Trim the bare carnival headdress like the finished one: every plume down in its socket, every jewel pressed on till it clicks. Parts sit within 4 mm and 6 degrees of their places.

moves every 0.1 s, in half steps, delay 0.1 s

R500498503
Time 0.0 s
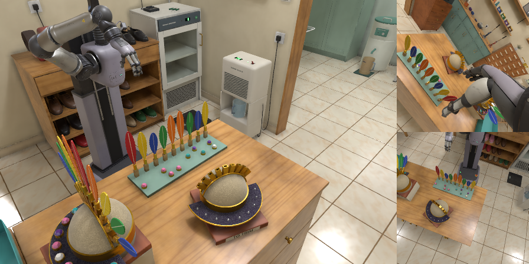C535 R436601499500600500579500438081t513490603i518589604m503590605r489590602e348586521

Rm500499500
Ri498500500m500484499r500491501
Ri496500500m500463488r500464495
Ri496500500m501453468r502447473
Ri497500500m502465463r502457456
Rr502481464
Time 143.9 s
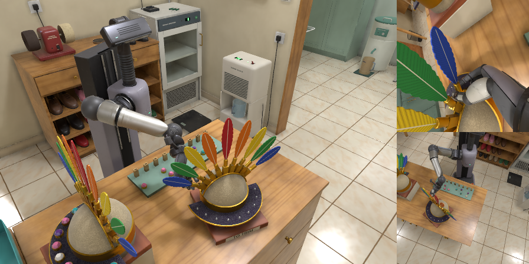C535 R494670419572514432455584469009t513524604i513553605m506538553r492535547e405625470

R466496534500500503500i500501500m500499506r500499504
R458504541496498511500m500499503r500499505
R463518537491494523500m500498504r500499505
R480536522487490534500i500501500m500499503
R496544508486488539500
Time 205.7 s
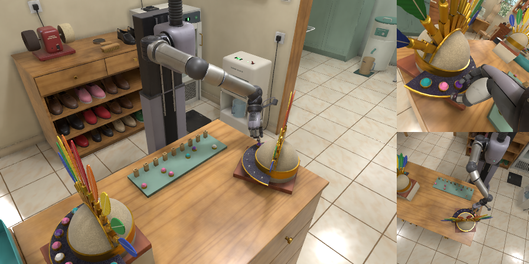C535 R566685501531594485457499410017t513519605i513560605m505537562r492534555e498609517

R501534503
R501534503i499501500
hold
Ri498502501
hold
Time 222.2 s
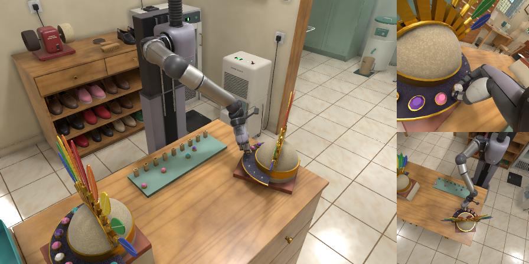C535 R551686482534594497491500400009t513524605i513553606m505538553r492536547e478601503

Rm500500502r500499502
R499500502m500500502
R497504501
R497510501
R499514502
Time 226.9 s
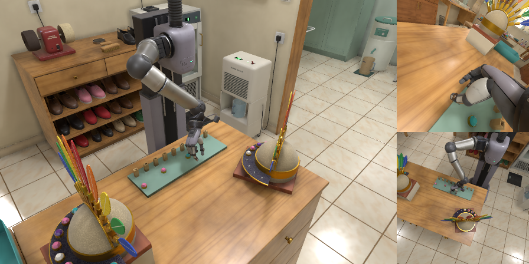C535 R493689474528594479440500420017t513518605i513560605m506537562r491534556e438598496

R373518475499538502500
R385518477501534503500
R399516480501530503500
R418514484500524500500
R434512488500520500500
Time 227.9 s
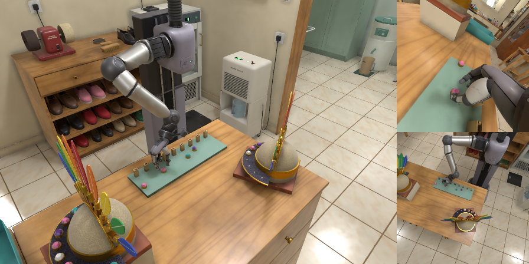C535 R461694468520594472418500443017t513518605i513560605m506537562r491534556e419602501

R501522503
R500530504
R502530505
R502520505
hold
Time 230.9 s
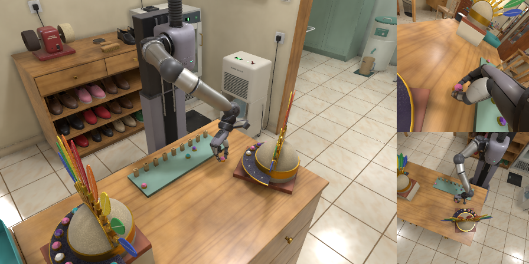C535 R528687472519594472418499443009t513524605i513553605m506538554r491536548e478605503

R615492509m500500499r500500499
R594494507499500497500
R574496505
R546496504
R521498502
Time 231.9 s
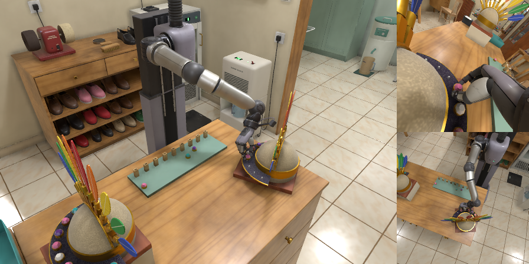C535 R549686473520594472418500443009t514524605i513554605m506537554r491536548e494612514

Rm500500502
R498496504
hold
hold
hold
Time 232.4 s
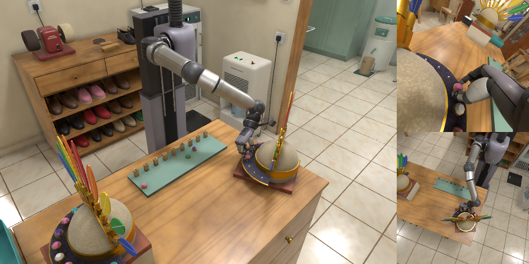C535 R548686473520594472418500443009t514524605i513554605m506537556r491535549e494612514

R499502502
R498508499
R498512499
R500514500t500503499i500496499
Rt500501500i500498500
Rt500499500i500501500
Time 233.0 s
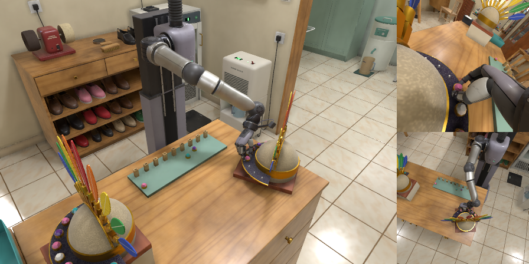C535 R548689473520594472418500443010t514524605i513554606m506537556r491535549e494614514

R499500502t500498500i500502500
Rt500497500i500504500
Rt500496500i500505500
Ri500503500m500500502r500500502
Rm500499504r500499504
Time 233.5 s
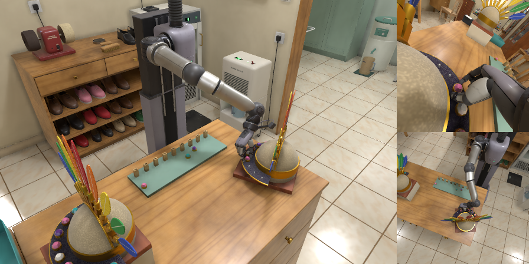C535 R548689473520594472418500443017t513519605i513560606m506537556r491535550e494614514

Rm500500504r500499504
Rt499500500m499500504r500499504
R499496502
R499482502
R496468500m500500501
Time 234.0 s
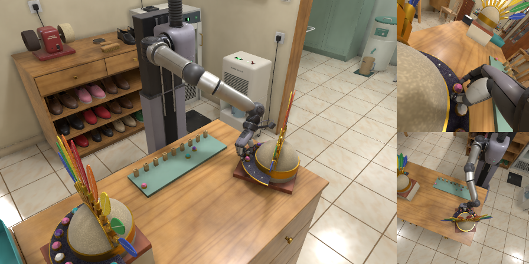C535 R548688473520594472418500443017t513519605i513560606m505537561r491533555e494613514

R484466492
R471474482
R473488483
R485502490
R496514498
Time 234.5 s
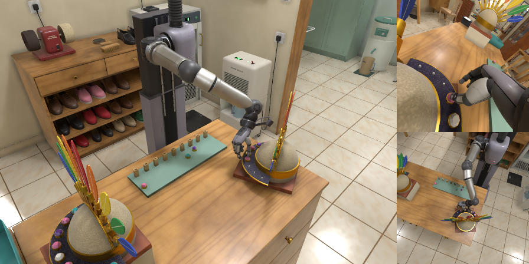C535 R544684470520594472418500443017t512519605i513560606m505537562r491533555e490609510

R499524502
R498530504
R499538502
Rt498499500
hold
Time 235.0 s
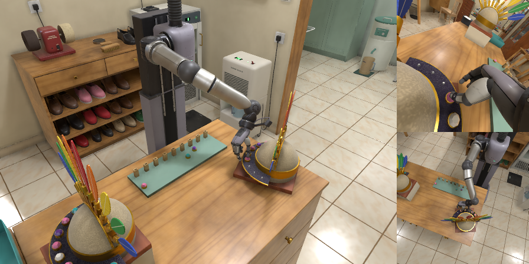C535 R544685471522593471418501443015t516520604i513560606m505537562r491533555e490610511

R500534496t496498500
Rt495498501
hold
Rt494497502
R498516495t493497502
R498488495501498507500t493496502
R490470502501490507500t493496501
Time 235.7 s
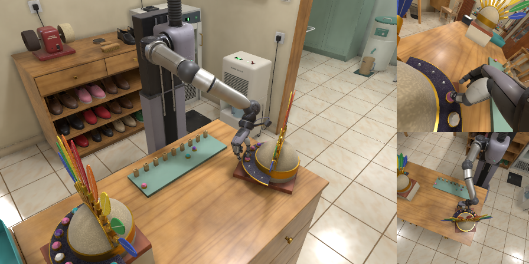C535 R544685470521594472418502443016t514519605i513560606m505537562r491533555e490610510

R477462513498476508500t493497500e459454471
R462466525498462508500t499500500e443450463
R453486534498454508500t503502500
R451504533500452509500
R454514532500452509500t503501499
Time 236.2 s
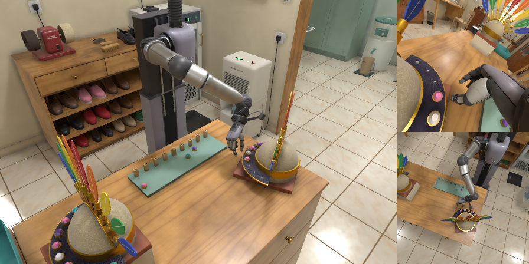C535 R537681475522595477435497424017t511518605i513560606m505537562r491533555e479601504

R455516530501452507500
R456514531499452506500
R457512529499450506500
R458508528500450509500
R459506526500452509500
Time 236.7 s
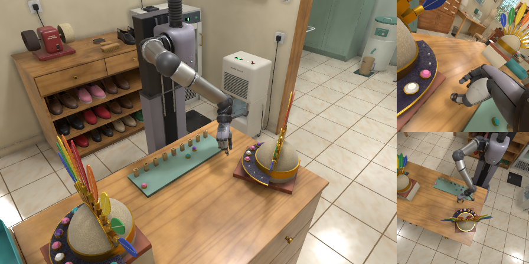C535 R528684481524596485466494406017t512519604i513560606m505537562r491533555e468596500

R461504527500452509500
R461506527501452507500
R461506527501450507500e442490490
R461506527499450506500
R461508527499452506500
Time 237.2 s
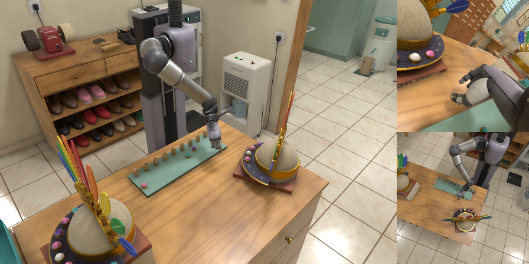C535 R519685486523597493502493400017t512519604i513560606m505537562r491533555e457592498

R461508527498452508500
R461508527500452509500
R463508528500450509500
R463506528501450507500
R463506528499452506500
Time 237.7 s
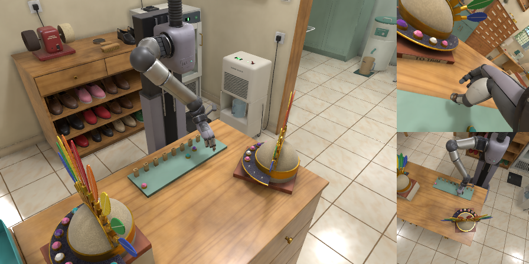C535 R511687491518598500538493408017t512519604i513560606m505537562r491533555e446590497

R461506527499452506500
R461508527500452509500e449494507
R463508528500452509500
R463508528500450509500
R461512527501450507500
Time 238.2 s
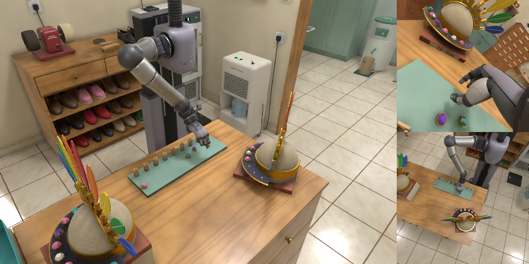C535 R503689497512599505568496427017t512519604i513560606m505537562r491533555e436589499

R460516529501452507500
R460520529501452507500
R464518526499458506500
R471516521500466504500
R481510515498476504500
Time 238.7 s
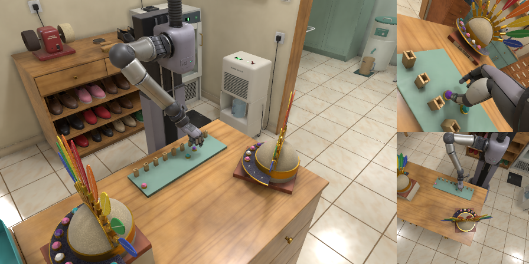C535 R494693502505600508588499452017t512519604i513560606m505537562r491533555e429589500

R489506508
hold
hold
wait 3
R504500502
hold
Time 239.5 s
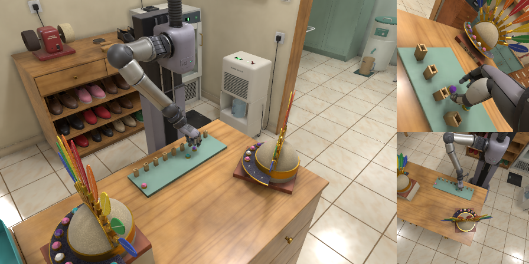C535 R493694503504600507591500458017t512519604i513560606m505537562r491533555e428589500

hold
hold
R502510501
R502522501
R502532501
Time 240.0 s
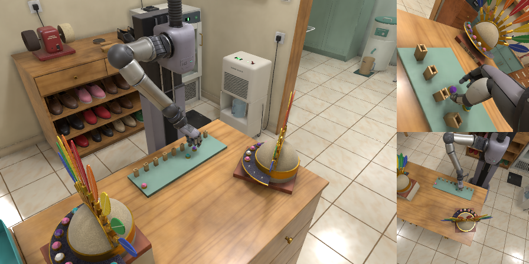C535 R493695503504600507591500458017t512519604i513560606m505537562r491533555e428591500

R501532503
R501522503
hold
hold
Rt500504500i500495500
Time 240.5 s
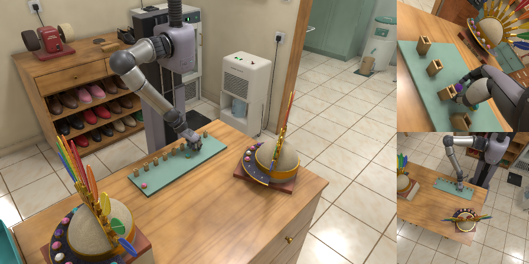C535 R493700503504600507591500458017t512519604i513560606m505537562r491533555e429595499

Ri500494500
Rt500504500i500493499
Rt500504500i500492499
Rt500504500
Rt500501499i500497499
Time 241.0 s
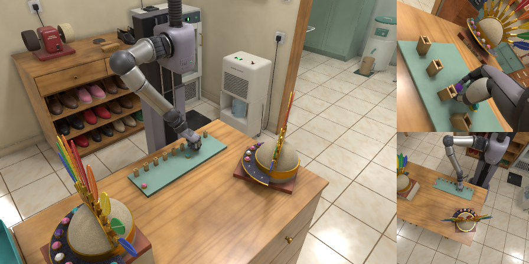C535 R493700503504600507591500458010t512523604i513554606m505537562r491533555e429595499

Rt501505499i501493498m500500499r500500499
Rt501510497i502489496m500500497r500500497
R502496501t501511497
R502474501t501512497i502489497m500500497
R502448501m500500497r500500498
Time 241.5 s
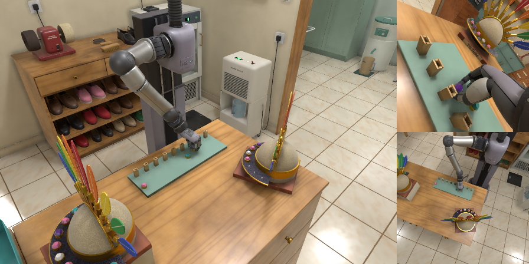C535 R493699503504600507591500457009t513523604i513552605m505537559r492534552e429594499

R505426498500502500500i501490497r500500498
R515420492500506500500m500500497r500500498
R545436472496516500500e536442510
R574460451494526499500m500500498r500501498e572466497
R601484434492532498500m500500498e606488488
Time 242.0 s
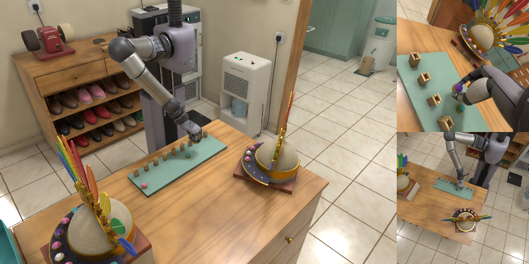C535 R497686501504600506588499453009t512524604i513553605m505537555r492534550e433581501

R612496426492534498500e619498489
R615498425494536499500m500501498r500501499e622504497
R613496424495536497500e619504507
R613494424496534495500
R613494424496532495500r500501499
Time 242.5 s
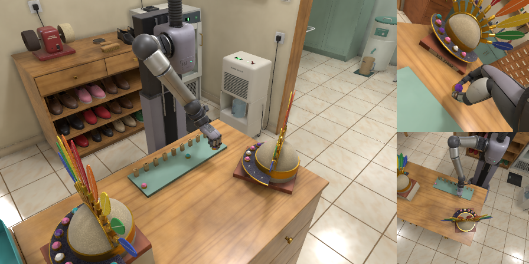C535 R520685484506600501573496432009t512524604i513553605m505538553r491535548e459581501

R607496428499528497500
R597502432504522500500
R585504439507516499500
R575506445507512499500
R563506454507510499500
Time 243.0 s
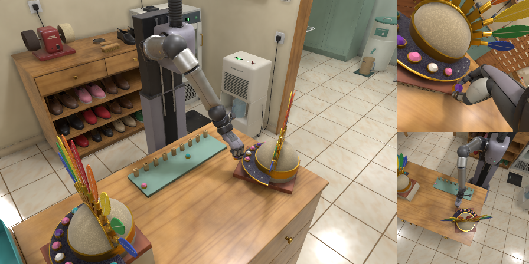C535 R540686469506600502560498420009t512524604i513553605m505538553r491536547e484585510

R556502462505508498500
R542496477
hold
R507496499
hold
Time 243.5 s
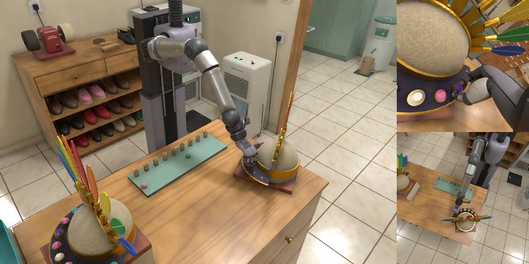C535 R550686463507600505557500418009t512524604i513553605m505538553r491536547e497591519

hold
hold
hold
hold
R496498503
hold
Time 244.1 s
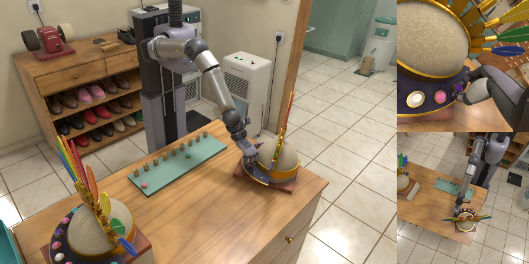C535 R549686463507600505557500418009t512524604i513553605m505538553r491536547e497590519

hold
hold
hold
R502500501
R503506499
R503510499
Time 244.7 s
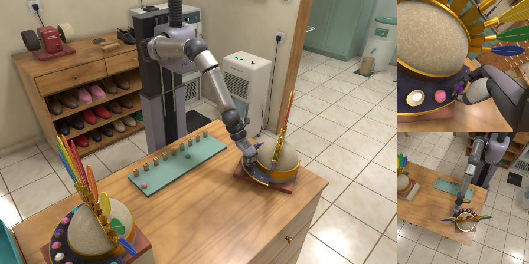C535 R549687463507600505557500418009t512524604i513553605m505538553r491536547e497591519

R501514498t501508498i501492498
Rt500503499i500497499
R499504502t500499500i500501500
Rt500498500i500502500
Rt500497500i500504500
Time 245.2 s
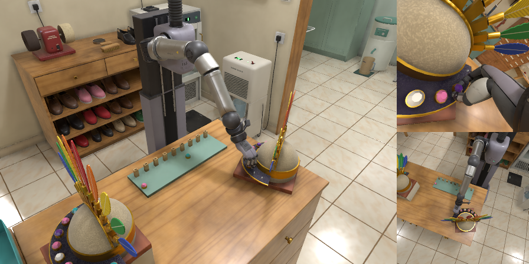C535 R549689462507600505557500418012t512522604i513554605m505538553r491536547e497593519

Rt500497500
Ri500504500
Rt500499500m500499504r500499504
R499496502i500502500m500500505
R499480502m500500505r500499504
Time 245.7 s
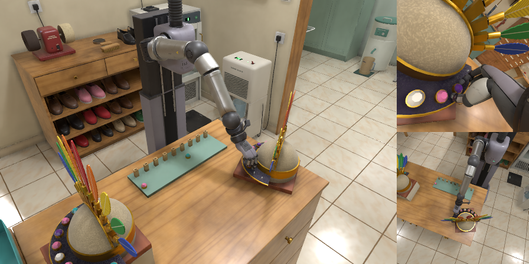C535 R549689462507600505557500418017t512519604i513559605m505537555r492535549e497593519

R495466504m500500505r500499504
R485464519m500500503r500499504
R477472535
R480486533m500500502
R489498521r500500501
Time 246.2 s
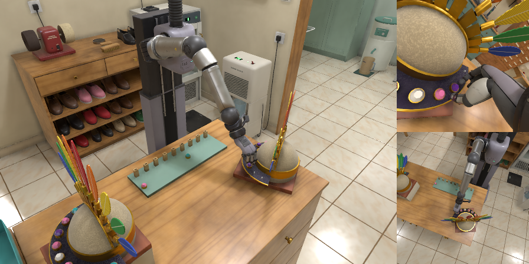C535 R547684465507600505557500418017t512519604i513559605m505537560r492534555e492585516

R498514508
R500524504e491520484
R501528503m500499501e493526483
R498532504e491526484
R498534504i500502501e498526490
